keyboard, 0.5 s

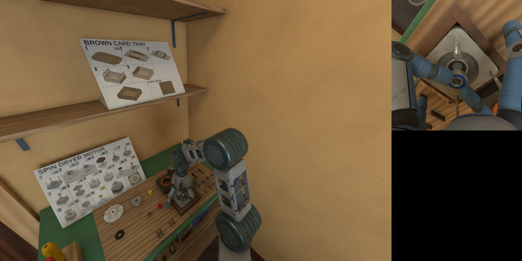R -68 674 482, 0 100 0, -68 0 74, 22, tips 0 -20 127, 98 0 155, 0 21 128, -98 0 155. Base. Camera 732, 0 50 87, 100 0 0

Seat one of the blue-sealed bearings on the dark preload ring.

> f4 x15
